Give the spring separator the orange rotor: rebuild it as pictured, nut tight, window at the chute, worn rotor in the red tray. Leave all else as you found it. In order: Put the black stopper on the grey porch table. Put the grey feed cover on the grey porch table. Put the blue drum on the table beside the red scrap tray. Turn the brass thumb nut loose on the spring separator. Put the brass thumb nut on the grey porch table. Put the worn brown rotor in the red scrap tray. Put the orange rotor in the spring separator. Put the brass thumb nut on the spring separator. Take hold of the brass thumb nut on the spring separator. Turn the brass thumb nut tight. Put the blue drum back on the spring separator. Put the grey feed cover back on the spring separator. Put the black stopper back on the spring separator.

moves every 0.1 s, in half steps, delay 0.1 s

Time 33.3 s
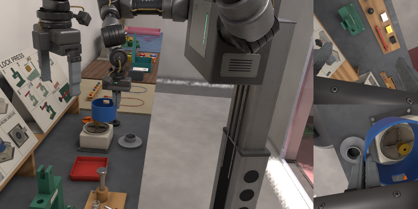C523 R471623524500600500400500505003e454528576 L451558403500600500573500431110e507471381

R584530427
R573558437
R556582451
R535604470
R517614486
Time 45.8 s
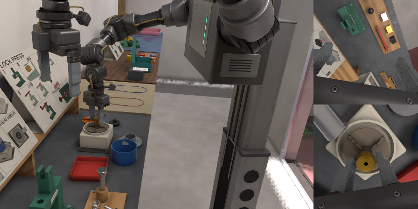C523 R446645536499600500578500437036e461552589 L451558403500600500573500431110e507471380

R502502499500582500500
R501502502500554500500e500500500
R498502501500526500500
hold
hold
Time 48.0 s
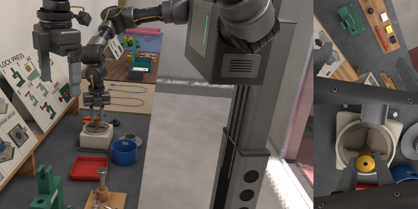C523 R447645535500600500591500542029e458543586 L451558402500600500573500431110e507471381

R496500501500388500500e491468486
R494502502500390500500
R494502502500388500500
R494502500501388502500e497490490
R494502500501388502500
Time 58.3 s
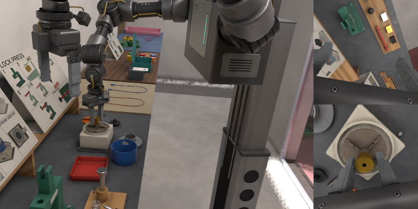C523 R446645535500600501431500428036e455534579 L451559402500600500573500432110e507471380

R500502500500612500500
R500502500500612500500
R500502500500612500500
R500502500500612500500
R500502500500614500500
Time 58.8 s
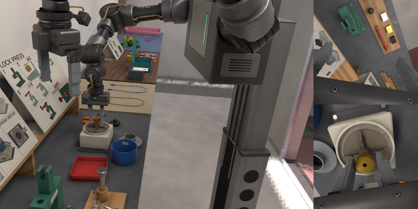C523 R446645535501600500401501514036e457540584 L451558403500600500573500431110e507471380

R500502500501612502500e505516511
R500504500501612502500
R499502498500612500500
R500502500500612500500
R502502499500612500500
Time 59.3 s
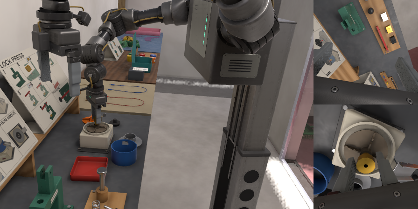C523 R446645535500600500456500590036e459546587 L451558403500600500573500431110e507471380

R501502502500612500500
R501502502500612500500
R500502500500612500500e506514505
R499502498500614500500e499500498
R500502500502612499500
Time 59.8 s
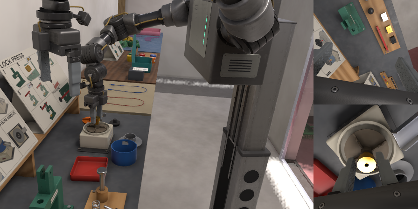C523 R446645535500600499549501587036e461552589 L451558403500600500573500431110e507471380

R500502500500612500500e499498496
R500502500500612500500e499498498
R500502500500612500500e497494499
R503504501500612500500e497496499
R502502499500612500500
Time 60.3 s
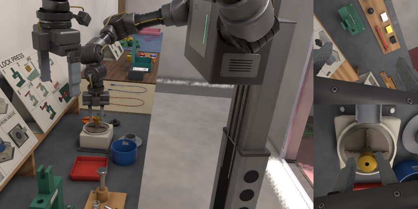C523 R446645535500600500599500510036e461551589 L451559403500600500573500431110e507471380

R500500500500614500500e499498498
R500502500500612500500e499498498
R500502500500610500500e499498498
R500502500500602500500e497494499
R500502500500584500500
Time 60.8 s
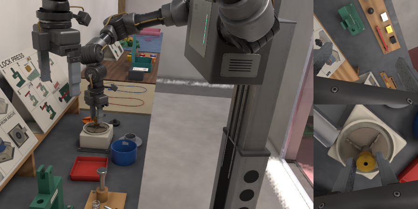C523 R446645535500600500565500424036e461551588 L451558403500600500573500431110e507471380

R500502500500556500500
R500502500500526500500
hold
hold
R502502499500500500486
hold
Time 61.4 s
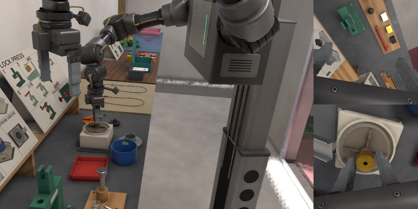C523 R446645535500600500537501407036e461552588 L451558403500600500573500431110e507471380

hold
hold
R500502500
hold
R500502500500476500500
R500502500500436500504
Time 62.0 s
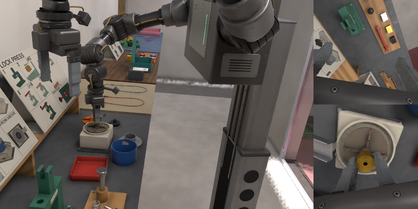C523 R446645535500600501537501407029e461552588 L451558403500600500573500431110e507471380

R500502500500402500500e492478496
R500502500500390500500
R500502500500388500500
R498502501500388500500e491474492
R498502501500386500500
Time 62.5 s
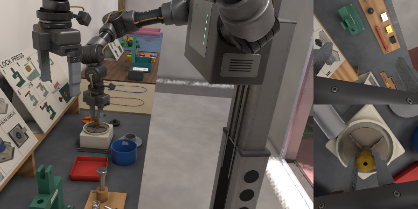C523 R447645535499600500590501457029e460548587 L451558403500600500573500431110e507471380

R498502501500388500500
R498502501500388500500e491470490
R496502501500388500500
R496502501500388500500
R496502501500390500500
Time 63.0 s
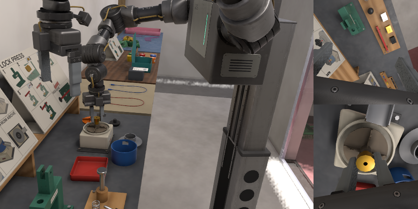C523 R447645535500600499586500551029e458541585 L451558403500600500573500431110e507471380

R496502501500388500500
R494502502500388500500
R494502500500388500500e496486487
R494502500501388502500
R494502500501388502500e499498498
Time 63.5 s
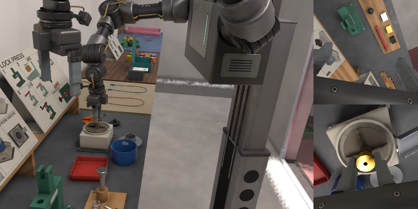C523 R447645536501600500507500600029e456537582 L451558403500600500573500431110e507471380

R493502498501388502500
R495502497498390501500e500504500
R495502497498390501500
R495502497498388501500e501504504
R495502497498386501500
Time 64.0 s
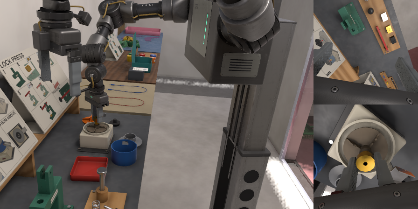C523 R447644536501600500423500564029e456536581 L451558403500600500573500431110e507471380

R496502495498388501500e501504504
R496502495498388501500
R496502495498388501500e501504504
R496502495498388501500
R499502496497398499500
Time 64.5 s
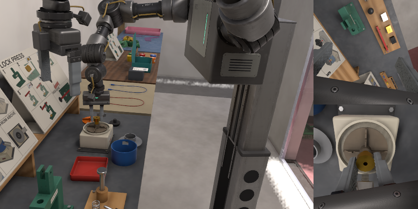C523 R447644536500600501404500472029e456536581 L451558403500600500573500431110e507471380

R499502496499416498500
R499502496500446500500
R499502496500474500500
hold
hold
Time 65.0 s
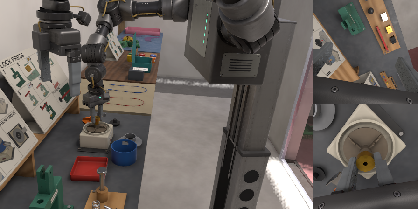C523 R446644536500600500438500422029e455533579 L451558403500600500573500431110e507471380

R499502496500500500510
R499502496500500500507
hold
hold
R503502501500508500500
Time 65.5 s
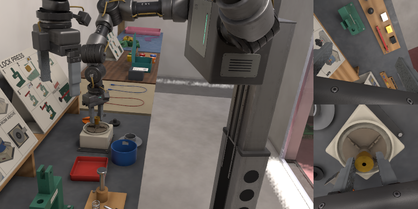C523 R446644535500600500438500421036e455533579 L451558402500600500573500431110e507471380

R503502501500544500500
R501502502500584500500
R500502500500606500500
R500502500500612500500
R500504500500612500500
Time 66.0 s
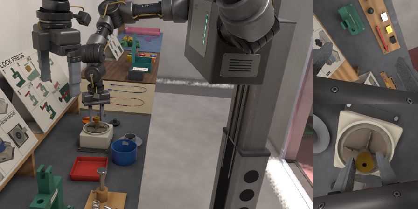C523 R446644535500600500406500467036e456536582 L451558403500600500573500431110e507471380

R498502501500612500500
R500502500500610500500
R502502499500612500500
R500502500501612502500
R500502500500614500500
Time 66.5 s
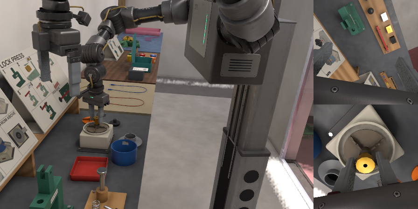C523 R446644535501600500419500559036e458543586 L451558403500600500573500431110e507471380

R500502500500612500500e507518508
R500504500500612500500
R500502500500612500500
R501502502500612500500
R500502500500610500500
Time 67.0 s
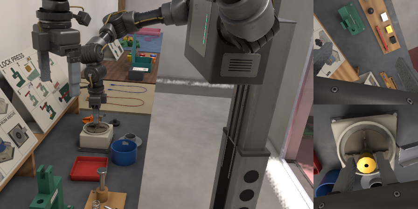C523 R446644535500600499503501600036e460549588 L451558403500600500573500431110e507471380

R502504499502610499500e502506499
R500502500502612499500e497496497
R499500498500612500500e497496499
R500502500500612500500e498496501
R500502500500612500500
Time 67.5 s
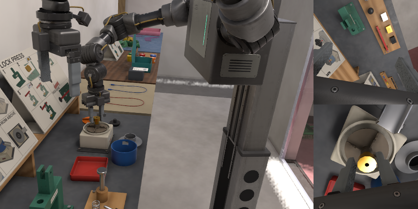C523 R446644535500600500584500555036e461551589 L451559402500600500573500431110e507471380

R500502500500612500500e497492497
R500502500500612500500
R500502500500612500500e500500500
R502502499500612500500e500500500
R500502500500612500500
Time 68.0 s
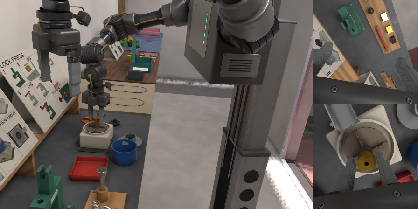C523 R446645535500600500593500462036e461552589 L451559403500600500573500431110e507471380

R500502500500608500500e497494497
R501504502500592500500
R500500500500570500500e497494499
R500502500500540500500
R500502500500516500500
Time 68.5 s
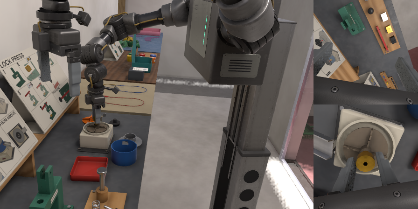C523 R446644535500600500540500408036e461551588 L451558403500600500573500431110e507471380

hold
R500502500500500500486
hold
hold
hold
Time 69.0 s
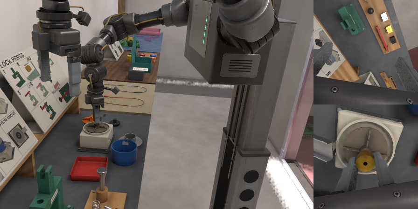C523 R446645535500600500537501407029e461551588 L451558403500600500573500431110e507471380

R502502499500492500500
R502500499500458500500
R502500499500418500504
R500500500500392500500
R501500502500388500500e491474492
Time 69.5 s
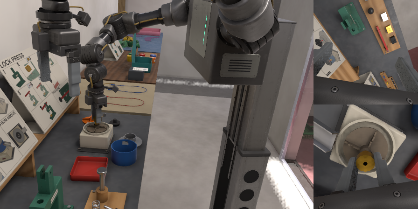C523 R446645535499600500568500426029e461550588 L451559403500600500573500431110e507471380

R501500502500388500500
R499500503500388500500
R499500503500388500500e491474490
R499500503500388500500
R497500503500388500500
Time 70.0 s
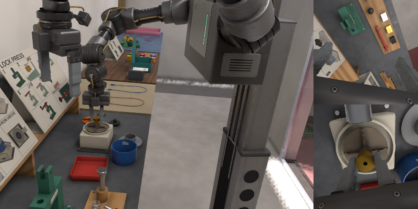C523 R447645535500600499599500514029e459545586 L451559402500600500573500431110e507471380

R497500503500388500500e491472486
R495500504500388500500
R494500502501388502500
R494500502501388502500e491468484
R494500502501386502500e493480483
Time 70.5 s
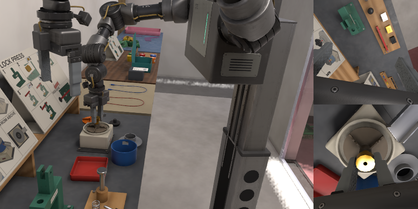C523 R447644535501600499545500589029e457539584 L451558403500600500573500431110e507471380

R494500500501388502500
R494500500501388502500e500498500
R493500498501388502500
R493500498499388503500e501502502
R493500498498388501500e499500498
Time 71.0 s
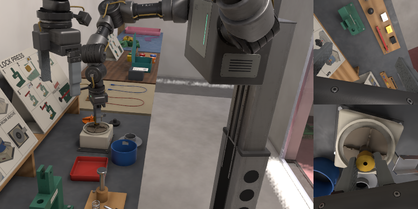C523 R447644536501600500452500588029e456536582 L451558403500600500573500431110e507471380

R492500496498388501500e501502502
R494500495498388501500e499500498
R494500495498388501500e500502500
R496500495498388501500
R496500495498388501500e500500500
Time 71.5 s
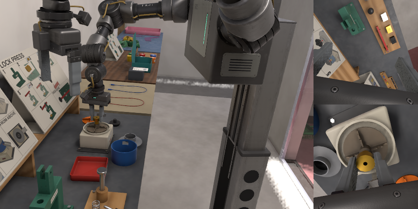C523 R447644536500600501400500510029e456536581 L451558403500600500573500431110e507471380

R498498494498388501500e500500500
R498498494497392499500
R499498496497408499500
R501498496498430501500
R501498496500460500500
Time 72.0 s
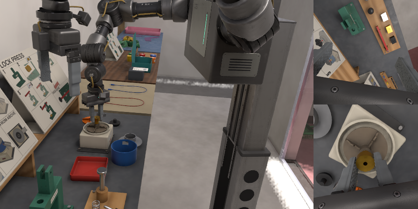C523 R446644536500600500429500429029e456534581 L451558403500600500573500432110e507471380

hold
hold
hold
R504476501
R511452507498504501500
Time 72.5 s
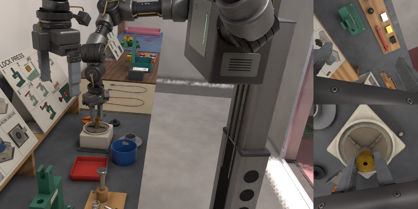C523 R446644536500600501438501421029e455533579 L451558403500600500573500431110e507471380

R534446529498508501500
R557458555500514500500
R574478575500518500500e525496595
R580494582499520498500e534518594
R580512582501518497500e534522588
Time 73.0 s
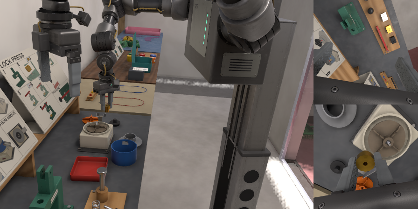C523 R458633547499600500431500428029e458527593 L451559402500600500573500431110e507471380

R576528577502518499500e538536582
R565554561500514500500e543562570
R553578548500512500500
R531598532
R514608517500504500500
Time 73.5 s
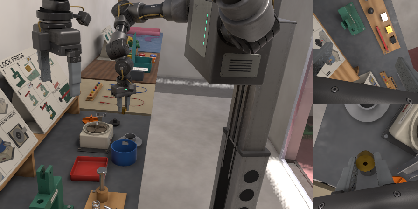C523 R474645563500600500422500437029e468539612 L451558403500600500573500431110e507471380

R504608505
R500594500
R501570497
R502544499
R500522500
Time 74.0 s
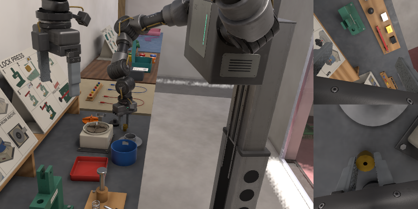C523 R475668564500600500421500438029e472555610 L451559402500600500573500431110e507471380

hold
hold
hold
R499504498500500500519
hold
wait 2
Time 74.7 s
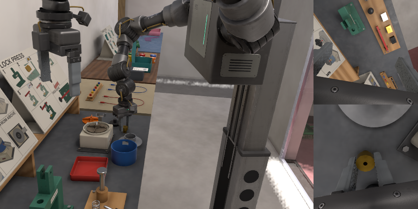C523 R475669564500600500421500438031e472557610 L451558403500600500573500431110e507471380

R500502500
hold
R500496500
R500476500
R500450500
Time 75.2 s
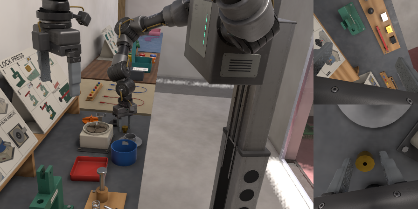C523 R475668564500600500421500438048e472557610 L451558403500600500573500431110e507471380

R498422501e486440515
R495404497
R484398484
R469406468500498500500
R448430449502496499500
